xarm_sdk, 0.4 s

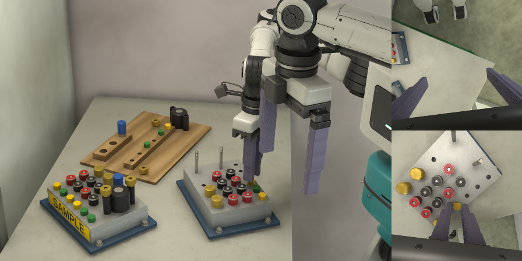R 297 -301 88, 0 0 -100, -83 -56 0, 21. L 437 57 343, 0 0 -100, 0 100 0, 128. Base. Camera 946 826 894, -36 -80 -47, -91 40 1
right.set_servo_cartesian([297.2, -300.6, 88.1, -179.9, -0.2, -55.8])
right.set_gripper_position(139)
left.set_servo_cartesian([437.1, 57.0, 343.5, -180.0, 0.1, 180.0])
left.set_gripper_position(850)
base.move(0.0, 0.0, 0.0)

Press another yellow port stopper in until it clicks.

right.set_servo_cartesian([297.2, -300.6, 88.0, -179.9, -0.2, -55.8])
right.set_gripper_position(0)
